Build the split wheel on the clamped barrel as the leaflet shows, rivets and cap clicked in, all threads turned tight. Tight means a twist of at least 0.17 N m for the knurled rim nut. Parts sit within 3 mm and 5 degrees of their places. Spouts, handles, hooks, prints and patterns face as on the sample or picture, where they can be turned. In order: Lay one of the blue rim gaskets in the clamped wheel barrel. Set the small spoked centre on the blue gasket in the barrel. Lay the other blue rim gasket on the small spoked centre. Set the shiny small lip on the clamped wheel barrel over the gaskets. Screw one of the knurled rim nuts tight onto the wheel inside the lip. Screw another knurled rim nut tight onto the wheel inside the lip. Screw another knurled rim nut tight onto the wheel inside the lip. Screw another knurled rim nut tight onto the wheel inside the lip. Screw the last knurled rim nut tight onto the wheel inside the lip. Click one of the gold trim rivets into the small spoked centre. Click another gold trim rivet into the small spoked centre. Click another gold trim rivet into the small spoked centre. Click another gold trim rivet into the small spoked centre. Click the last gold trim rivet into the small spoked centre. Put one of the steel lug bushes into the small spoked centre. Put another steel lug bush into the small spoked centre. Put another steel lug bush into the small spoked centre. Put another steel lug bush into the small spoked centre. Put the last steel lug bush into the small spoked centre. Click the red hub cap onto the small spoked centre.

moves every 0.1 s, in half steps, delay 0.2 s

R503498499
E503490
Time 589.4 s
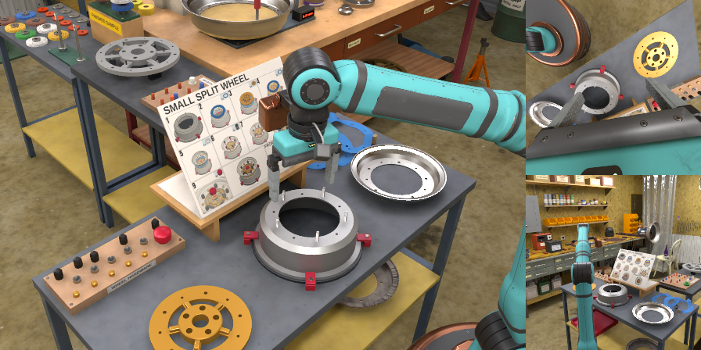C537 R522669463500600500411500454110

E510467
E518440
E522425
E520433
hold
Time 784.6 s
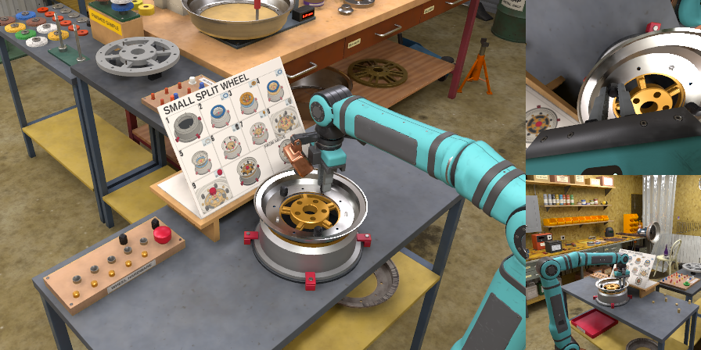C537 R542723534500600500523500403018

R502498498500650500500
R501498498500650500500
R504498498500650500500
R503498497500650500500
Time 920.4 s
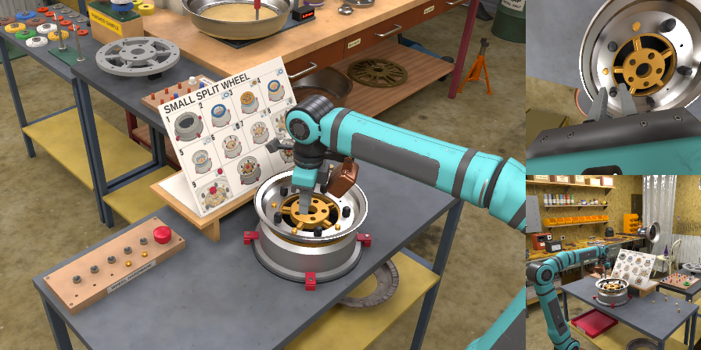C537 R521710497501600500522500598022

R328512480498468502500
R328514481500468502500
R328514481500466502500
R329514482500466502500
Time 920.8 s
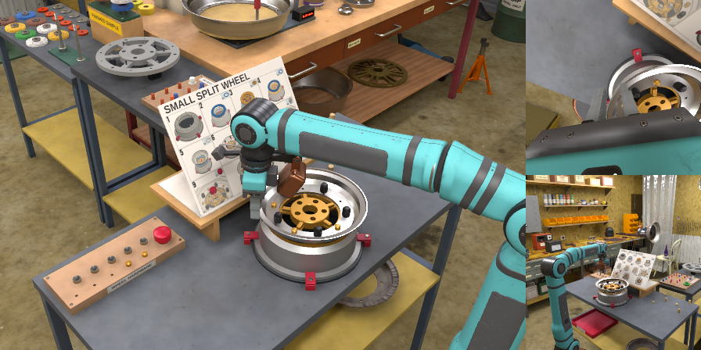C537 R493711494501600500504500600025

R328514484500468502500
R329514483500468502500
R329516482500468502500
R333522483500468502500
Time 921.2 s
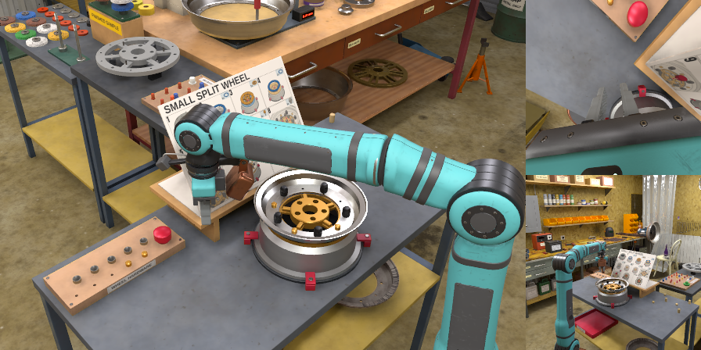C537 R468714492501600500488500599025

R340536483500468502500
R356554485500470502500
R379578487499474502500
R406592490499478502500
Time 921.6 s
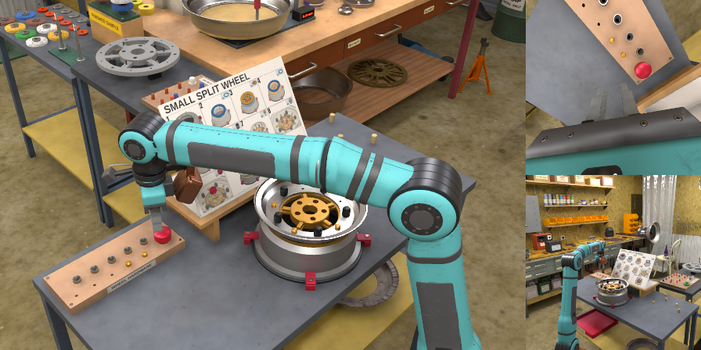C537 R438719489501600500469500595025

R441592493499486502500
R471578497
R490550498
hold
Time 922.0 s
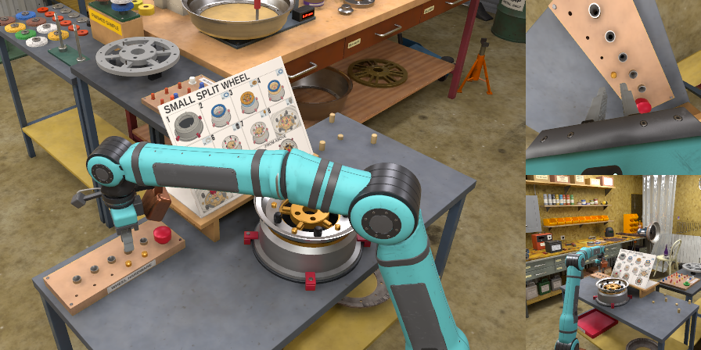C537 R426734488500600500460500592025

hold
hold
R503498499
R503508499
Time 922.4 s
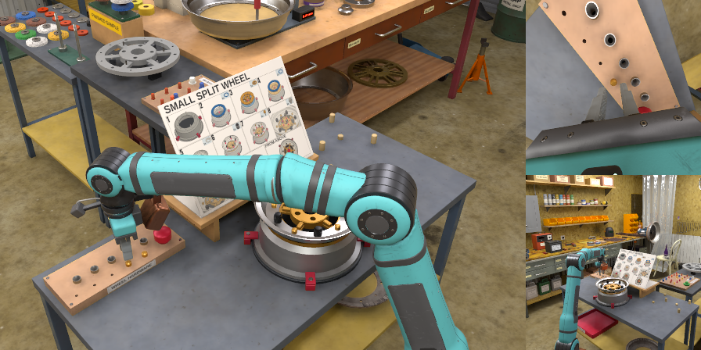C537 R425737488500600500460500591025

R503520499
R503530499
R502534501
R504536500
R504534500
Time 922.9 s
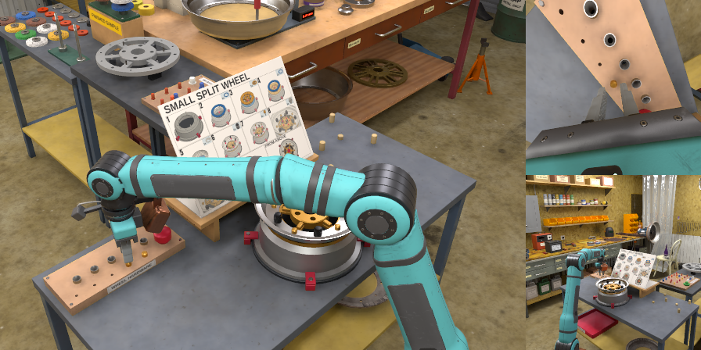C537 R425741488500600500460500592025

R503522499
R503510499
hold
hold
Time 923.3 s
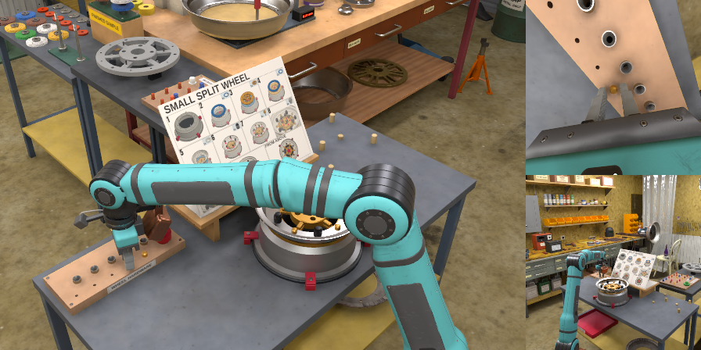C537 R425746488500600500460500592025

R503496499500498500484
hold
hold
hold
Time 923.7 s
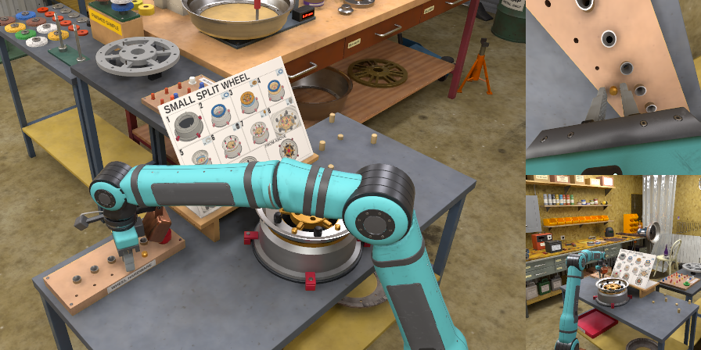C537 R425747488500600500460500591019

hold
R502498501500500500496
R502498501500500500504
hold
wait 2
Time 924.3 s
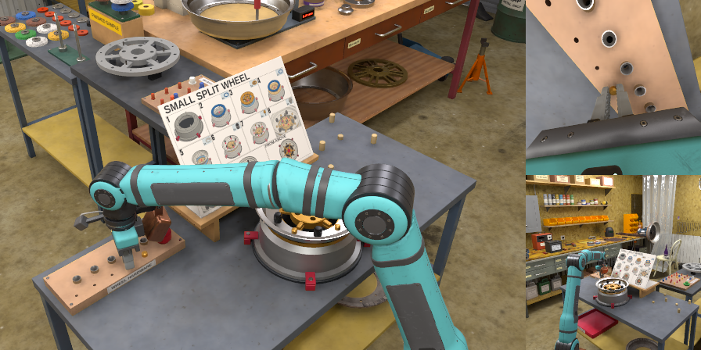C537 R425747488500600500459500591012

hold
R503480499
R503462499
R503438499
R505420498500502500500
R511394500502504501500
R523374504500506500500
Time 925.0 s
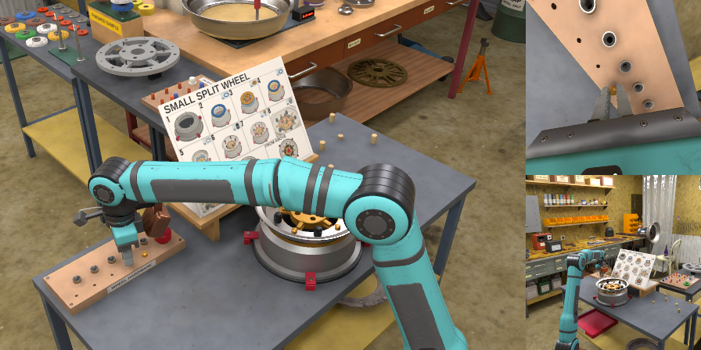C537 R425741488500600500459500591012

R543364510500508500500
R564368519500508500500
R587388525500510500500
R608406531500512500500
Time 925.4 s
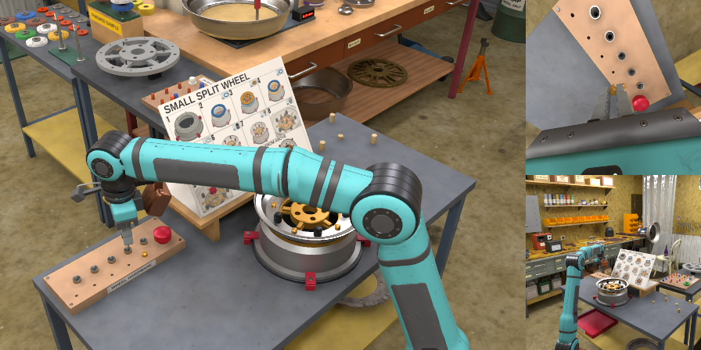C537 R428724488500600500461500592012

R628428535500512500500
R643448540500512500500
R654466543500512500500
R658480544500512500500
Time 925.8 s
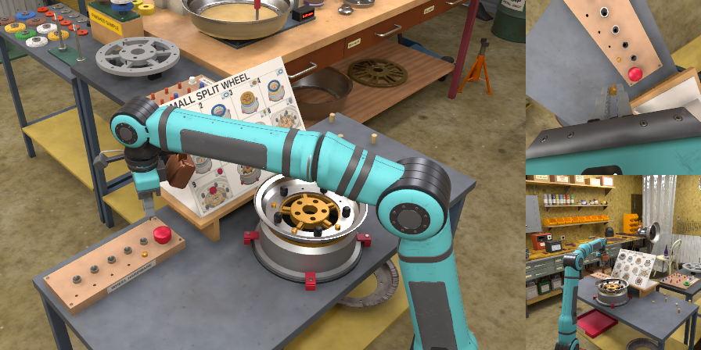C537 R446707494500600500468500595012

R660488544501512498500
R660492545501512498500
R662494545501514498500
R662494546502514500500
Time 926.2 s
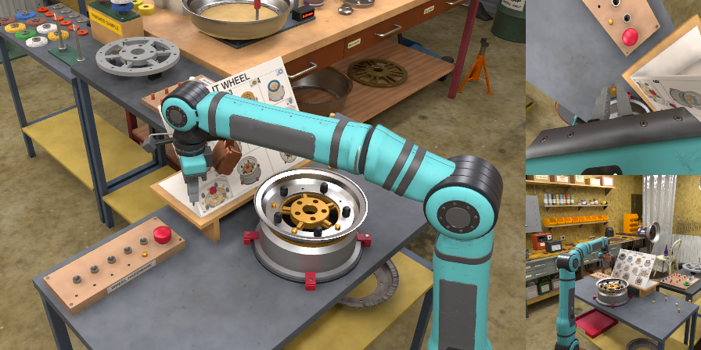C537 R471704501499600499474500597012

R662494547502514500500
R660494545502512498500
R660494546500512498500
R660496547500512498500
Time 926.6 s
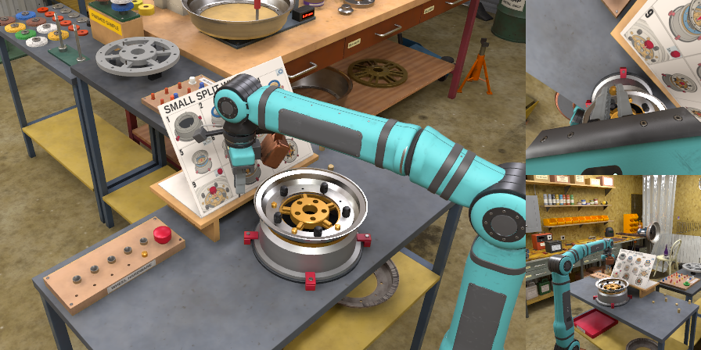C537 R497704509499600500482500598012

R661496546500512498500
R661498547502512498500
R658508544502512498500
R652524543502512498500
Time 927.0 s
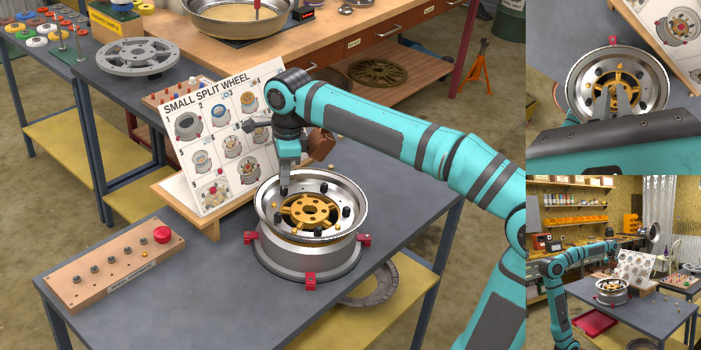C537 R522703516499600499488501599012

R631548536500512498500
R604570530
R567578520500506498500
R538574512
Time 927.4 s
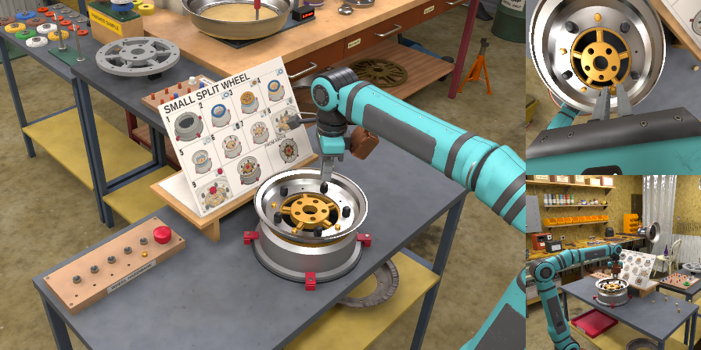C537 R545708523499600499495500600012

R516550505
hold
hold
hold
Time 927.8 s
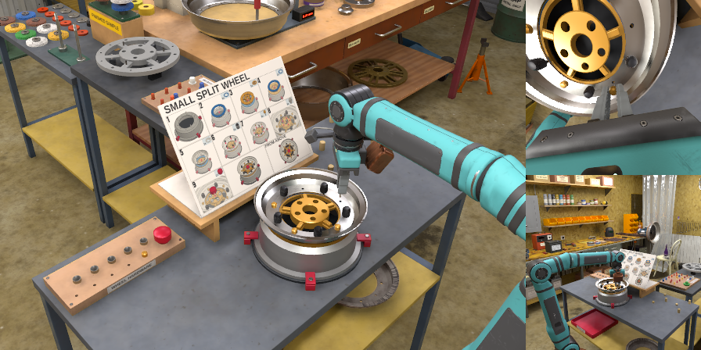C537 R552719525500600500497500600012

hold
hold
hold
R500500498
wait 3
R500500496
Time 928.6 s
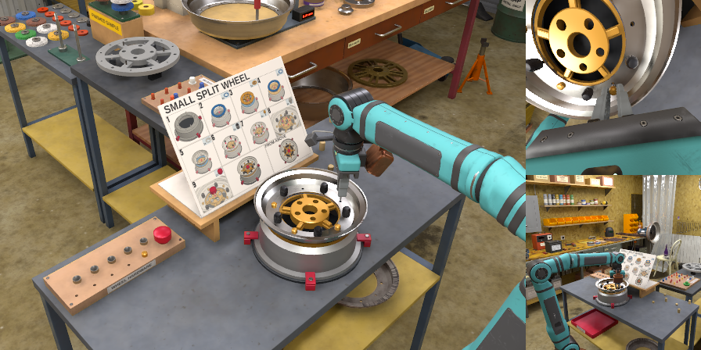C537 R552720525500600500497500600013

R500504496
R500508496
R500510498
R502512498
R502512498
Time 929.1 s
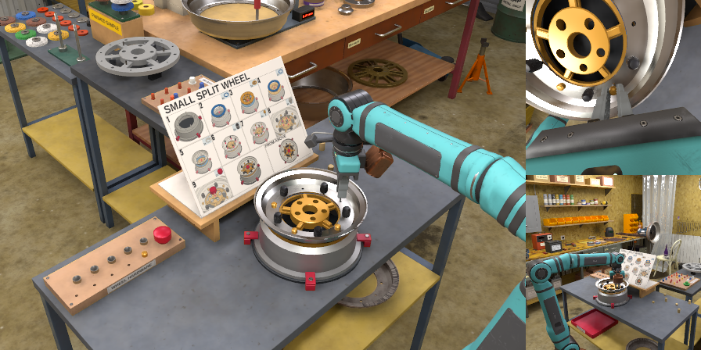C537 R552721524500600500497500600013

R502514498
R500514498
R500514498
R500514498
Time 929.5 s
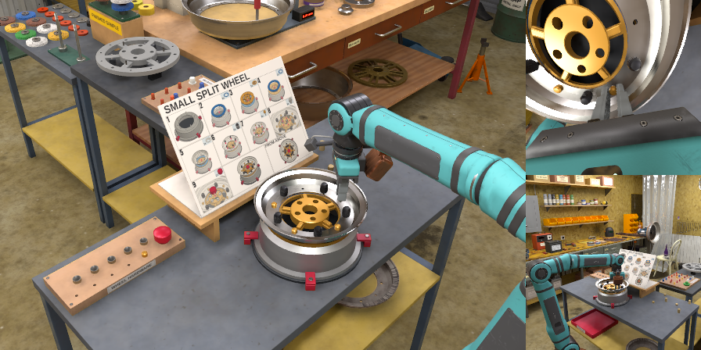C537 R552723524500600500497500600013

R500512498500500500490
R500512500
R500510498
R500512498
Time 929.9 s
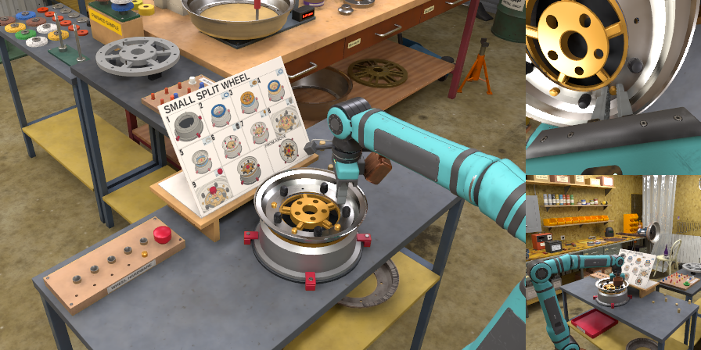C537 R552725525500600500497500600012

R500518498
R500522498
R500528498500500500500
R500532498
R500498498
hold
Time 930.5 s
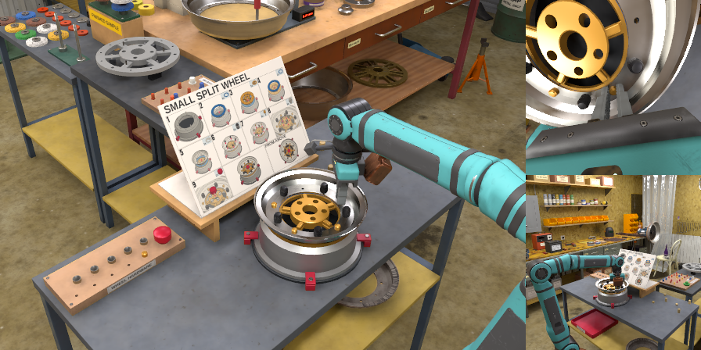C537 R552726525500600500497500600012

hold
hold
hold
hold
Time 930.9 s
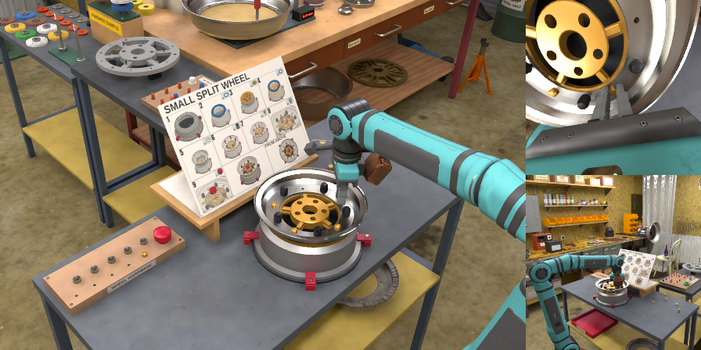C537 R552726525500600500497500600012

R500496498
R500494498
hold
hold
R500498498
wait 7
R500498498500500500510
R500498498500500500509
hold
hold
R502492498
